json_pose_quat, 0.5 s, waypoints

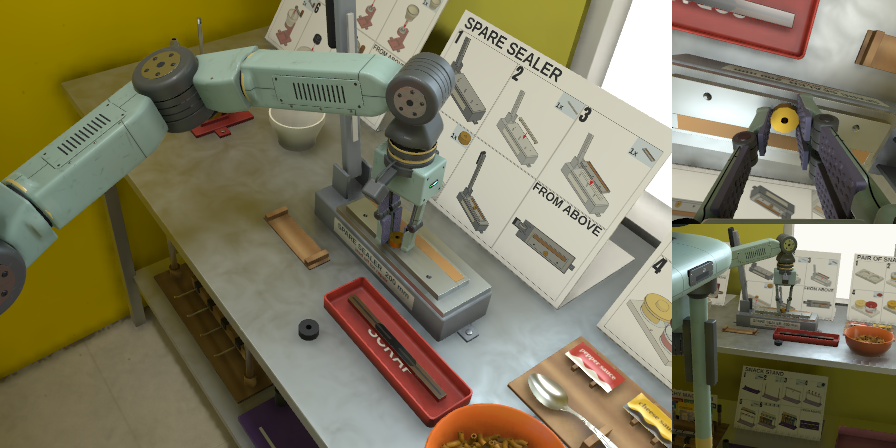R 768 -186 876, 0 0 -100, -26 96 0, 23. Camera 275 -727 1574, 42 59 -69, 84 -54 5
{"arm": {"position": [0.768, -0.186, 0.876], "rotation": [0.000, -0.133, 0.991, 0.000], "gripper": 0.023}}

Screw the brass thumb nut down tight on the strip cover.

{"arm": {"position": [0.768, -0.186, 0.877], "rotation": [0.000, 0.269, 0.963, 0.000], "gripper": 0.034}}
